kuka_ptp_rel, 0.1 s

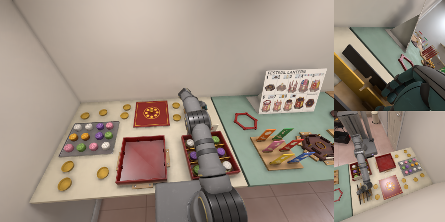R joints -4 72 -10 46 -38 68 106, 624 -129 46, 0 -13 -99, 2 -99 13, 17, tips 13 24 105, 18 54 106, 3 54 105. Torso joints 581. Base. Head -5 48. Camera 19 152 732, 67 -5 -74, -8 -100 0

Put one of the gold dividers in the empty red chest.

PTP_REL {A1 0.04, A2 0.22, A3 0.00, A4 -0.30, A5 0.03, A6 0.05, A7 -0.06}
GRIP(16.9)
